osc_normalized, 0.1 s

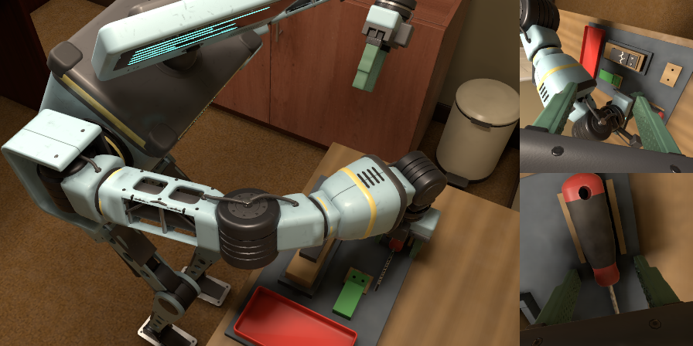R 599 18 879, 0 1 -100, 100 -1 0, 62. L 457 96 1176, -1 -66 -75, 0 75 -66, 64. Base. Camera 652 -632 1821, -31 56 -77, 88 48 0

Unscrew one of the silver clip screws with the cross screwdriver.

[0.000, 0.000, 0.000, 0.000, 0.000, 0.000, 0.60, 0.000, 0.000, 0.000, 0.000, 0.000, 0.000, -0.17, 0.000, 0.000, 0.000]
